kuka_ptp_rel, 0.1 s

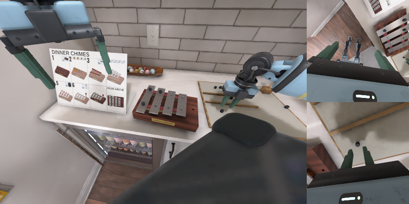R joints 109 109 -83 122 -87 91 -121, 281 -536 72, 1 1 -100, -71 -70 -1, 30. L joints 147 9 -88 80 122 -102 75, 433 -6 318, 0 0 -100, 0 -100 0, 110. Torso joints 439. Base. Camera 166 -42 440, 61 -36 -71, -51 -86 0

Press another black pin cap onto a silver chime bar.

; hold
